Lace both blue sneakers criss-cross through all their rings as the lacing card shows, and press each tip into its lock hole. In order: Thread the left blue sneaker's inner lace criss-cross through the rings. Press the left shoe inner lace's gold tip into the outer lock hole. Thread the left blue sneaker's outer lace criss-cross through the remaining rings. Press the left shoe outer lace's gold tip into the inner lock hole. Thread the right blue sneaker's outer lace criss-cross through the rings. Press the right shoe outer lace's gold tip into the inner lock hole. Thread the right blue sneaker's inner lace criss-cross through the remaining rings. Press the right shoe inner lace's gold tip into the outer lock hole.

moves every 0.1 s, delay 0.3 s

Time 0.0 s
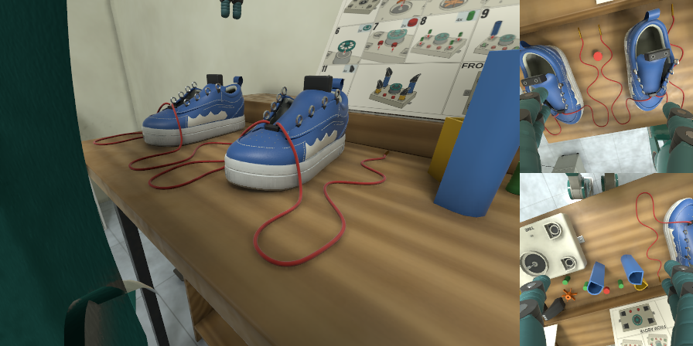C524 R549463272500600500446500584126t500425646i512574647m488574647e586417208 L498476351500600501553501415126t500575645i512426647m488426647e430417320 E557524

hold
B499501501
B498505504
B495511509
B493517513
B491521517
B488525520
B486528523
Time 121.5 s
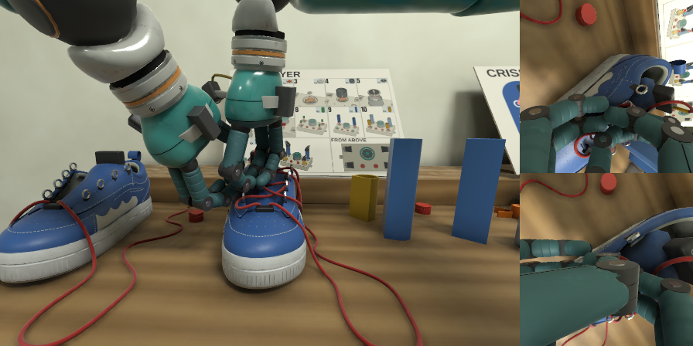C510 R498522321494597524551482584000t500494630i512505631m488503630e576465299 L491520323535571561543430557000t500507629i512494630m488494630e405444287 E500510

Rt500497499i500502499m500504500
Rt500495499i500505499m500506500
Rt500495500m500506501
hold
R500499499t500499500m500502500 Lm500502499
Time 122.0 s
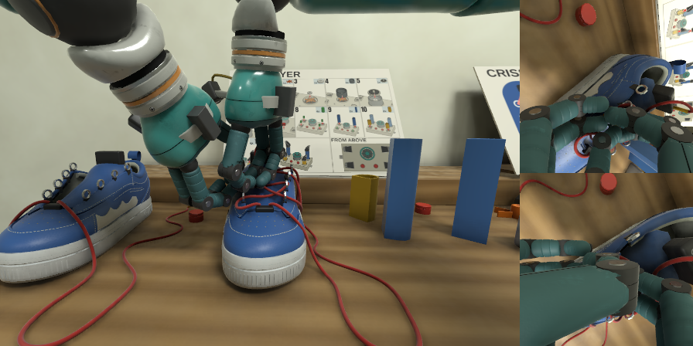C510 R498522321494597524551482584000t500492629i512506631m488505630e576465299 L491520323535571561543430557000t500507629i512494630m488494630e405444287 E500510

R502495498
R505491498501500501500t500496500i500504500m500504500 Lt500499499i500501500
R506491499503499503500 L500500500499499502500
R507494499506497506500t500497500 L500500500499498505500
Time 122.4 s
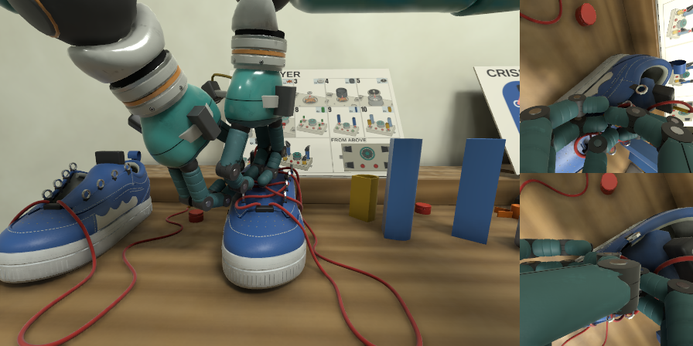C510 R498521321494597524551482584005t500488629i512510630m488510631e576465299 L491520323535571561543430557000t500507629i512494630m488494630e405444287 E500510

R508496500509496508500 L500500499500498508500t500498499
R508496500511495510500 L500500499500497509500
R507497500512494510500 L499500500499496510500e523486504
R507498500512494510500e529505488 L499499500499496510500m500502499
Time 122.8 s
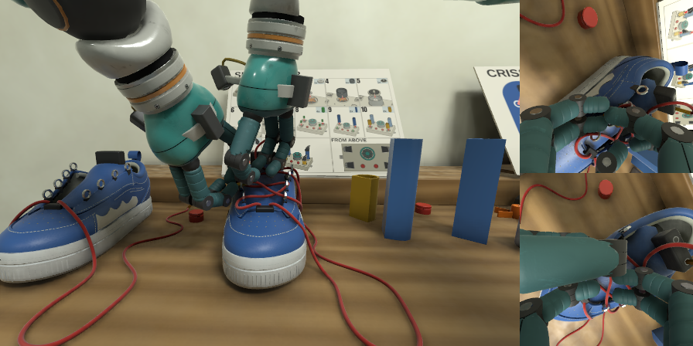C510 R501518320487594530549480585012t500485629i512514630m488513631e582464298 L491520323531574561545433559000t500507629i512495630m488494630e407443287 E500510

R508498501512495511500e529506486 L500499499499496510500
R507497501511495510500 L500500499499497509500
R504499500507496506500 L500501500499498506500
hold
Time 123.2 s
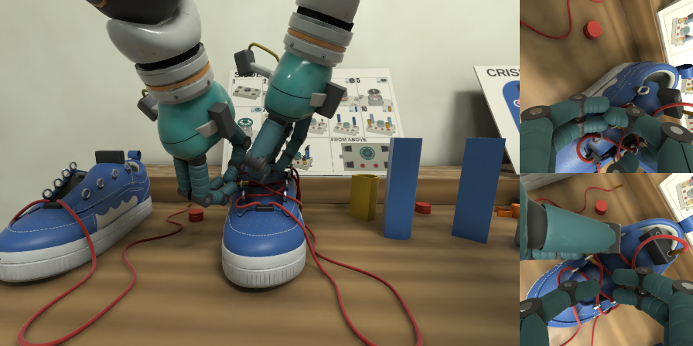C510 R503516321470584545546472584012t500485629i512514630m488514631e594466294 L490520323516578561551441562000t500506629i512495630m488494630e416437289 E500510

hold
R500500500
L500500499
L497500499
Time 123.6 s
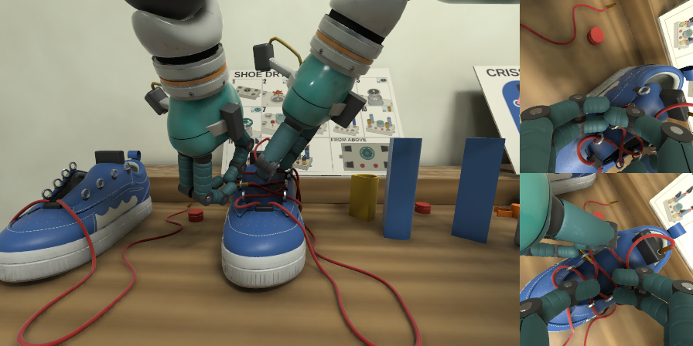C510 R505515321462578550545468583012t500485629i512514630m488514631e602468290 L490520323509579561554445564000t500506629i512495630m488494630e422435290 E500510

L494500498
L492501498
L492501498
L494500496
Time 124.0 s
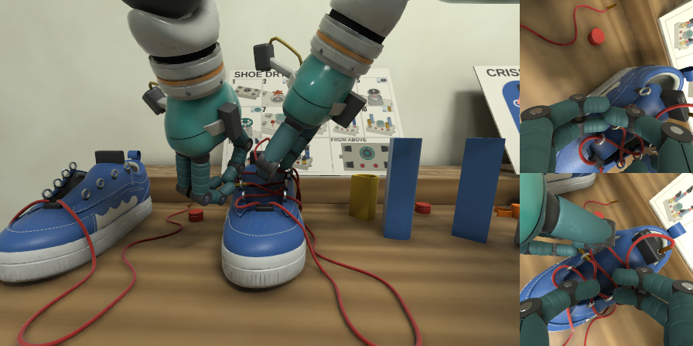C510 R505515321462578550545468583012t500485629i512514630m488514631e602468290 L489520322509579561554445564000t500506629i512495630m488495630e421435290 E500510

L496499496
L498499498
hold
hold
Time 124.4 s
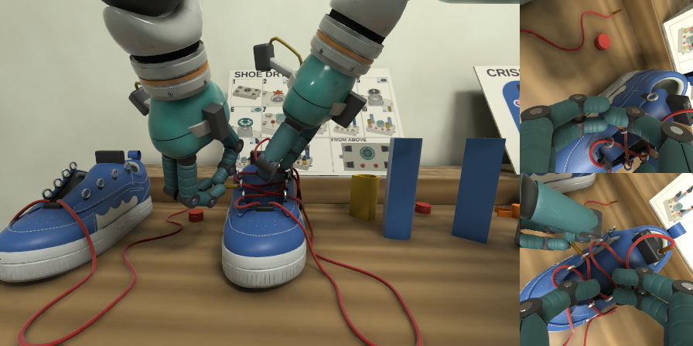C510 R505515321462578550545468583012t500485629i512514630m488514631e602468290 L486521321509579560554445564000t500506629i512495630m488495630e418435289 E500510

L499500501
L497500502
L495500502
L495500501
L494500500
L494500500
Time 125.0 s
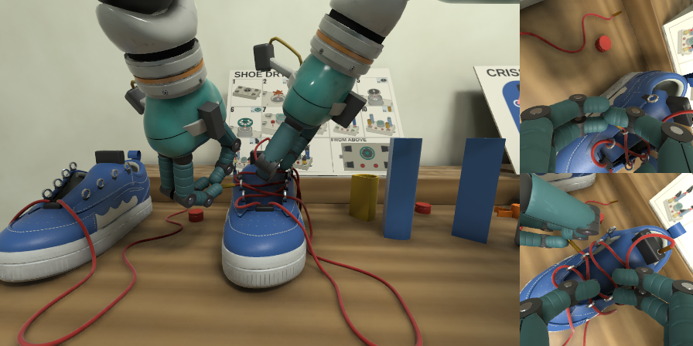C510 R505515321462578550545468583012t500485629i512514630m488514631e602468290 L485520321509579561554445564000t500506629i512495630m488495630e417435288 E500510

R497499499498502502500 L495497499498502501500e495495495
R493498498497503504500 L497494499495504502500e494489492
R490498497495504506500 L498490500491506503500
R488498497493505507500 L499489499488508504500
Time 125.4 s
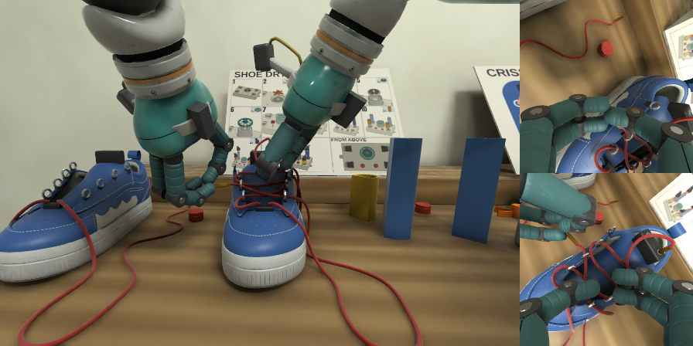C510 R505515321462578550545468583012t500485629i512514630m488514631e602468290 L483520321509579561554445564000t500506629i512495630m488495630e414436287 E500510

R486496497493505508500 L499486499488508504500
R486496496493504507500 L500487499489508503500
R492498498496503504500 L500492500493505502500
R497499499499501502500 L500497500497502501500
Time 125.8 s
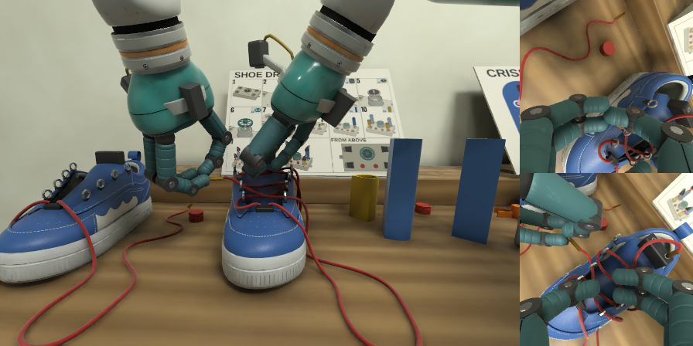C510 R501515320459578547552478583012t500485629i512514630m488514631e600469291 L482517320510586550562455565000t500506629i512495630m488495630e411431283 E500510

hold
hold
R492501498496499503500t500501500
R483502496492498506500t500503499i500498499m500498499
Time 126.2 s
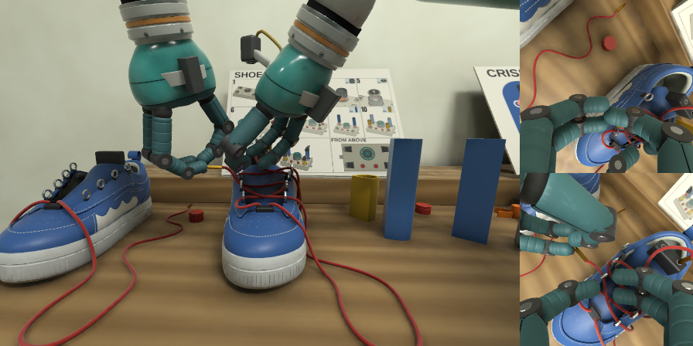C510 R497514319455578544557487581012t500485629i512514630m488514631e598471292 L482514320511591539568465564000t500506629i512495630m488495630e410429281 E500510

R483503497492498505500t500502500i500498500m500498500
R486504498495498504500t500502499m500498499
R490504500498499502500t500503499i500498499m500497499
R493505502t500499500i500501500m500500501
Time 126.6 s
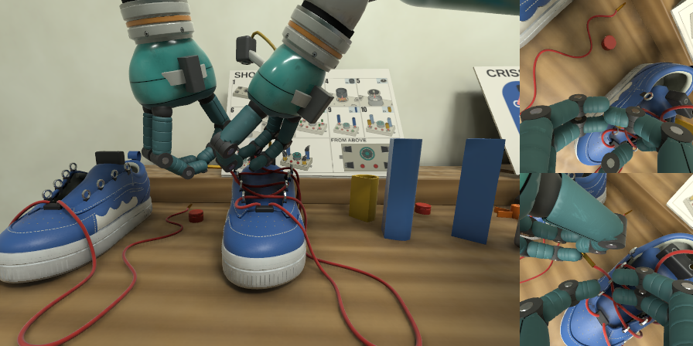C510 R493514318451578538556495583011t500486629i512514630m488514631e597472293 L482514320511592539568465564000t500506629i512495630m488495630e410429282 E500510

Rt500499501i500500501m500500501
Ri500500501
hold
hold
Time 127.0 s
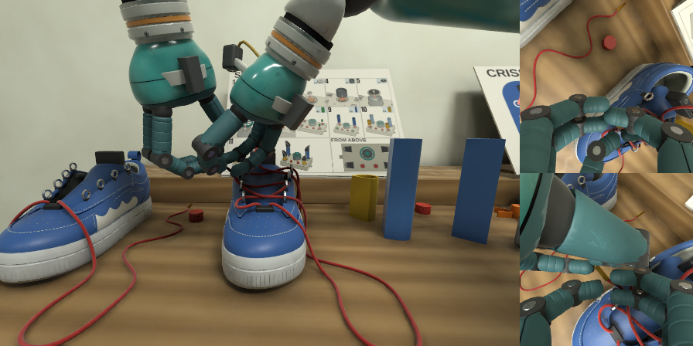C510 R488516318448578534555500584006t500488628i512512630m488511630e593474294 L482514320511592539568465564000t500506629i512495630m488495630e410429281 E500510

Rt500504501i500496500m500495500
Rt500505500i500495500
Rt500505500i500495500m500494500
Rt500504500i500495500m500494500
Rt500504500i500495500m500494500
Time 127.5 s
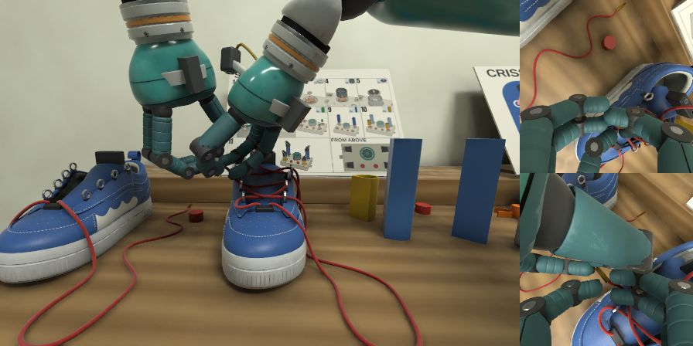C510 R488516318448578534555500584004t500489630i512510631m488510631e593475294 L482514320511592539568465564000t500506629i512495630m488495630e410429281 E500510

Rt500499500i500499500m500497500 Lm500503499
Rt500502498i500497498m500498498
Rt500504497i500496497m500497497 Li500501500
Rm500497498
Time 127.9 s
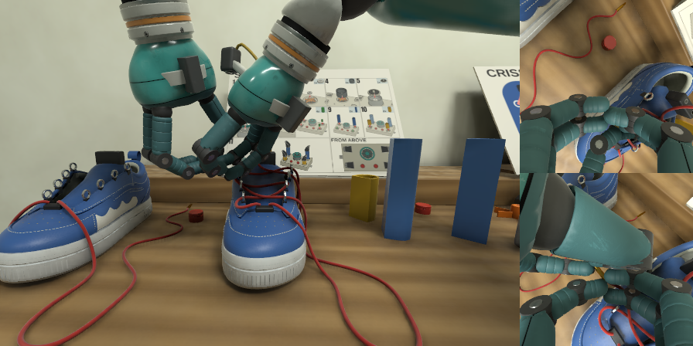C510 R488516318448578534555500584000t500493630i512506632m488503632e593475294 L482514320511592539568465564000t500506629i512495630m488495630e410429281 E500510

Rt500505498i500496498 Lm500502499
Lt500499500m500501500
Lt500501500i500499500m500499500
Rt500504497 Lt500502500i500497500m500498500
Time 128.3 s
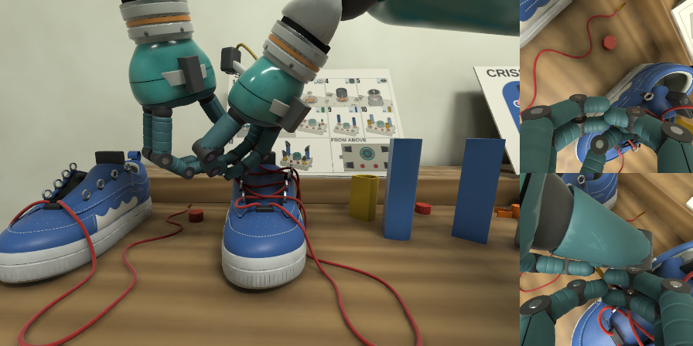C510 R488516318448578534555500584000t500493629i512506631m488502630e593475294 L482514320511592539568465564000t500506629i512495630m488495630e410429281 E500510

Lt500504500i500496500m500496500
Lt500505500i500495500m500495500
Lt500503500
hold
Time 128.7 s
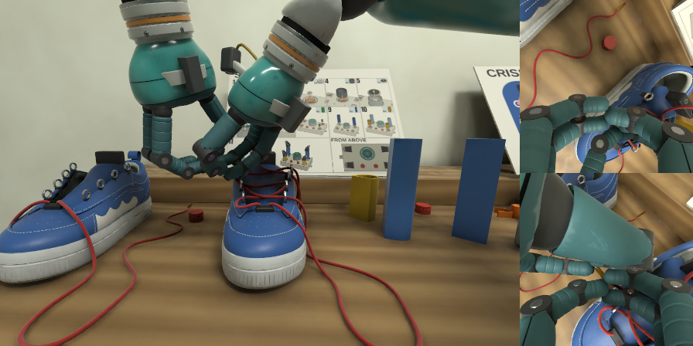C510 R488516318448578534555500584000t500494630i512506631m488502630e593475294 L482514320511591539568465564000t500508629i512494630m488494630e410429281 E500510

R501500500 Lt500503500i500496500m500496500
R508499501499500500500 L499500501t500506500i500494500m500494500
R518498501498501500500 L500499502501501500500m500494500
R531492501495503499500 L511497506503503500500t500504501i500496501
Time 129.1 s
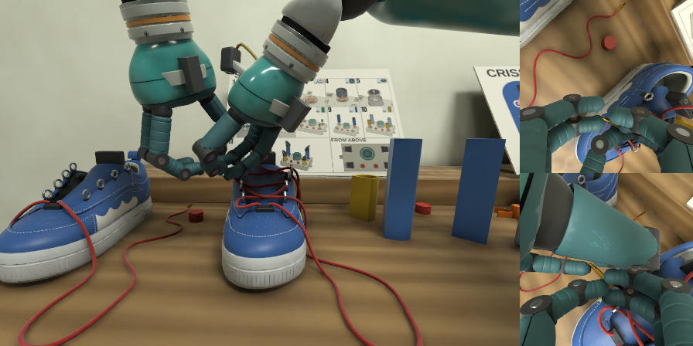C510 R488516318448578534555500584000t500494629i512506631m488502630e593475294 L482514320511591539568465564005t500511629i512490630m488489630e410429281 E500510

R541487501492505499500e532483481 L523494509504504500500e521495507
R546484502490506499500 L529493511504505501500e526494508
R546484502489506499500 L529493512505505501500t500501500e526497508
R545485502489506498500 L528494512505505501500e524499508
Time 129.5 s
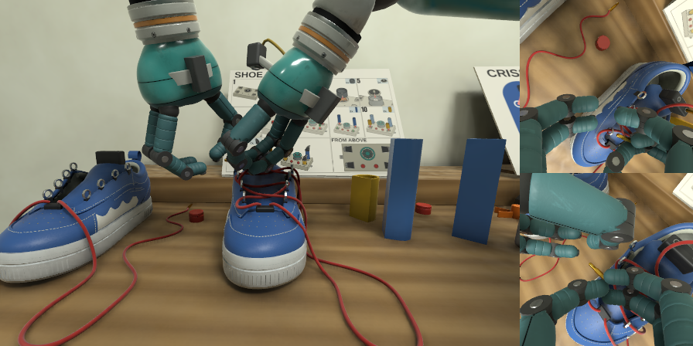C510 R498514318450581531558504582000t500494629i512506631m488502630e600473291 L485513322512590541570463561016t500517629i512484630m488483630e411429282 E500510

R544485502490506498500 L528493512505505500500e523499507
R534492503492505499500 L524494510504505500500e519499505
R521501505494503499500 L518496508503504500500
R501514508496502499500 L510498504
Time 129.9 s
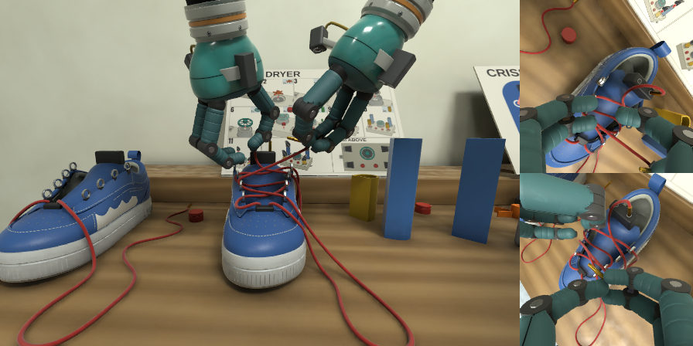C510 R518507319454586523565515574000t500494629i512506631m488502630e614466280 L497510327514588546575460553018t500518630i512483631m488483630e422427286 E500510

R486522510 L503500502
R483524509 L501504502
R488522508 L502508503
R494519506 L504511504
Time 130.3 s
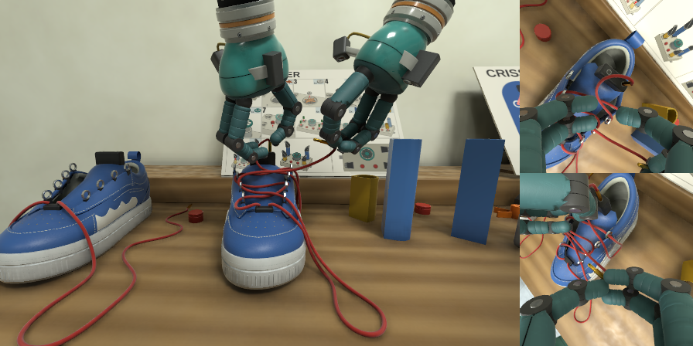C510 R524510321456588518568520570000t500494629i512506631m488502630e618465276 L504508330516586549577459548018t500518630i512483631m488483630e428427287 E500510

R499515504 L505512505
R500509502 L503508503
hold
R500500500 L500500500
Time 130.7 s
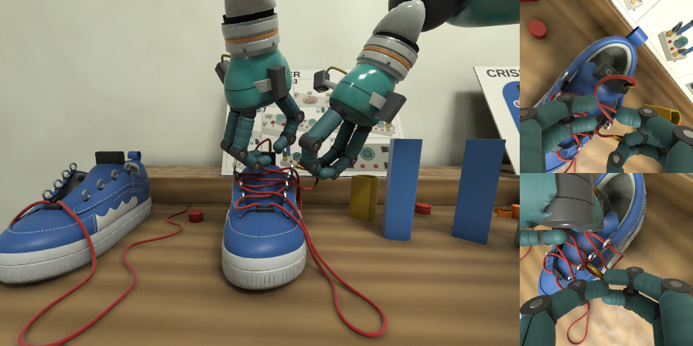C510 R520519324456588518569520570000t500494629i512506631m488502630e613470281 L505512331516586549577459548018t500518630i512483631m488483630e430429289 E500510

hold
hold
R499501501498500500500
R499502502496500500500
R498503503496501499500
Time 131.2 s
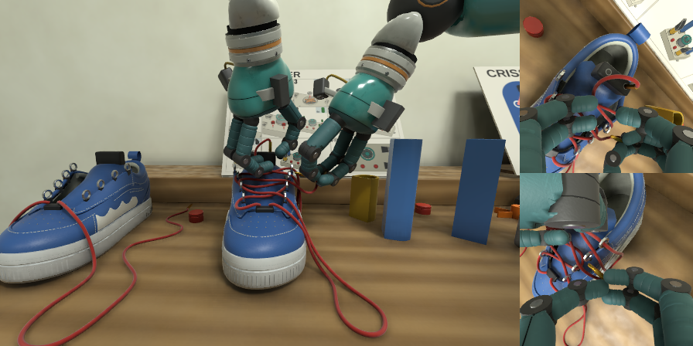C510 R520520325456588518569520570000t500494629i512506631m488502630e613472281 L506513332516586549577458548018t500518630i512483631m488483630e431431290 E500510

R498503503496501499500 L500501500501500501500
L502503498505499502500
L503504496508498503500t500495500i500504500m500504500
R498499500 L503504493506498502500i500505500m500505500
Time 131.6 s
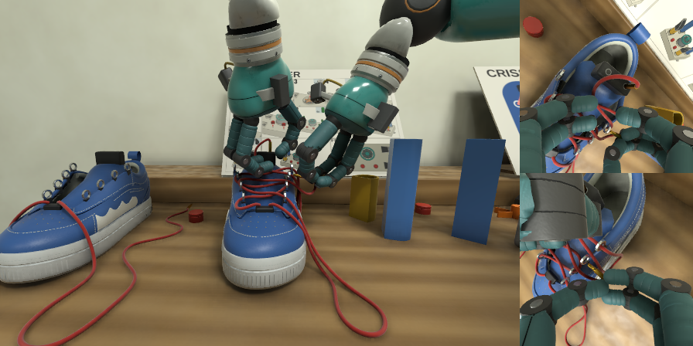C510 R519521325457589514569523568000t500494629i512506631m488502630e612472283 L506513332516586549577459548018t500518630i512483631m488483630e431431290 E500510

R494499500 L501503493t500495500i500505500
R492499500 L501503494t500500499i500501500m500501500
R493499500 L502503496t500498498i500502498m500502499e504498499
R494498500 L503503498t500501500i500501500m500501500
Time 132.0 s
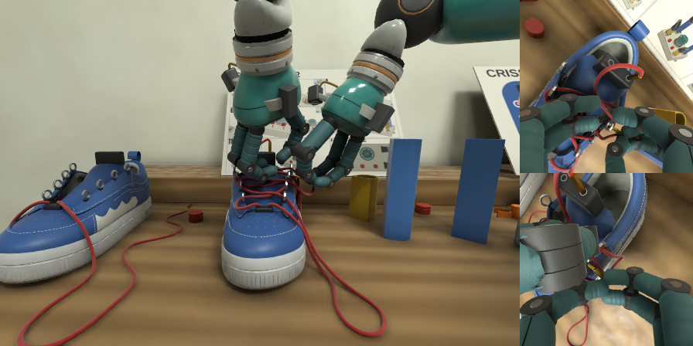C510 R518521326457589513569524568000t500494629i512506631m488502630e610473284 L506515330512582556577457547010t500514630i512487631m488486630e435430290 E500510

R494498500 L503503501t500498499i500503499m500503499
R495499500 L503503502t500495498i500505498m500505498
L503504501t500499500i500501500m500501500
Lt500498500i500502500m500502500
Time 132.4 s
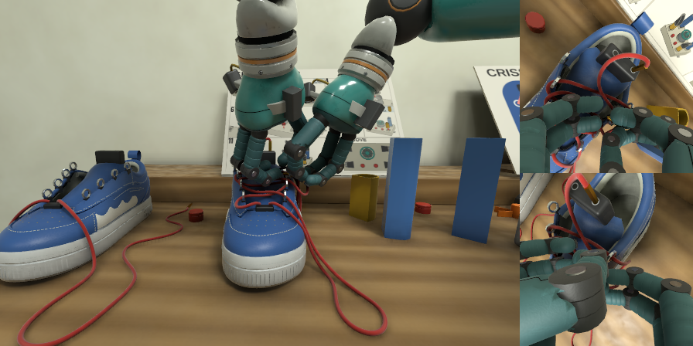C510 R515520326457589513569524568000t500494629i512506631m488502630e608472285 L507516329512582556577457547008t500513629i512489630m488488630e437430290 E500510

Lt500502502i500498502m500498502
Li500498501
hold
hold
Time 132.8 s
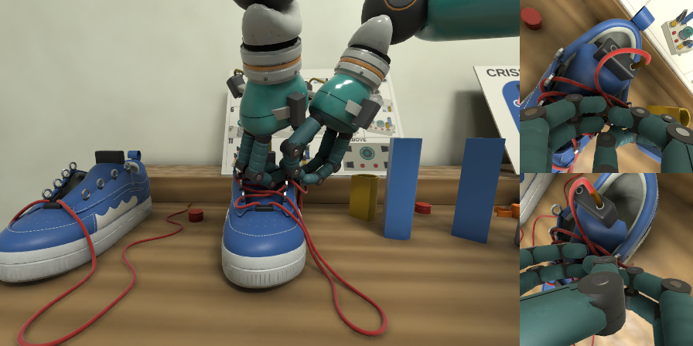C510 R514520326457589513569524568000t500494629i512506631m488502630e607472286 L508517329512582556577457547003t500511629i512491630m488490630e438431291 E500510

hold
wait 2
Lt500495500i500505500m500505500
hold
Lt500495500i500505500m500505500
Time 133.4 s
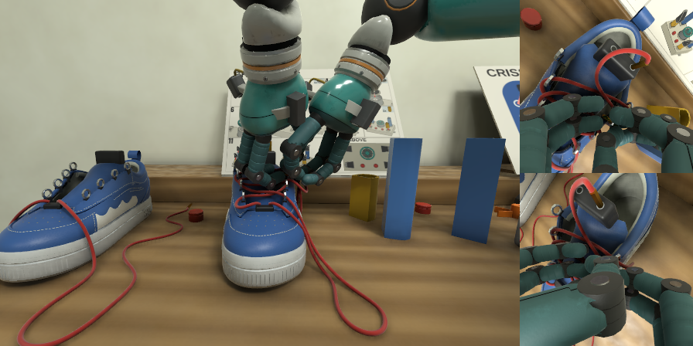C510 R514520326457589513569524568000t500494629i512506631m488502630e607473286 L508517329512582556577457547005t500512629i512490630m488489631e438431291 E500510

Lt500496500i500505500m500505500
Lt500499500i500505500m500503500
Lt500502500i500505500m500500499
Lt500498499i500501499m500503498
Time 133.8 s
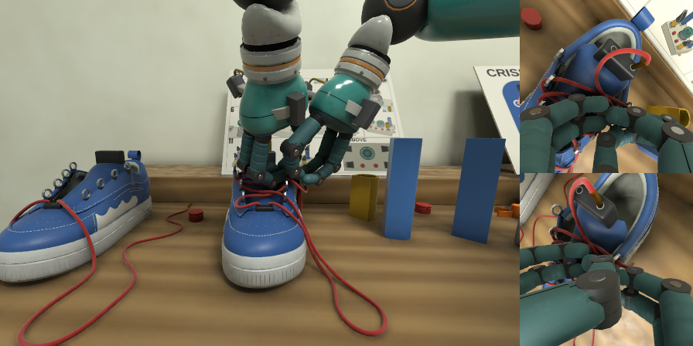C510 R514520326457589513569524568000t500494629i512505631m488502630e608473286 L508517329512582556577457547000t500507629i512494631m488494631e438431291 E500510

Lt500496498i500502498m500504498
hold
hold
Rt500502498i500497498m500499499
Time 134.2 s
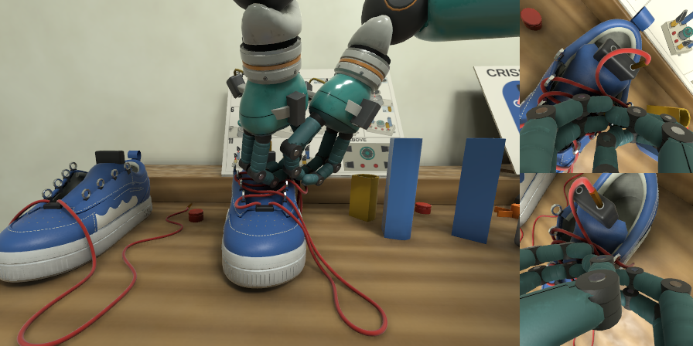C510 R514520326457589513569524568000t500494629i512505631m488502630e607473286 L508517329512582556577457547000t500507630i512497631m488495631e438431291 E500510

Rt500500499i500499499m500502499
Rt500497500i500503499m500506500
Rt500495501i500505500m500508501
Ri500505500m500506501 L501500500
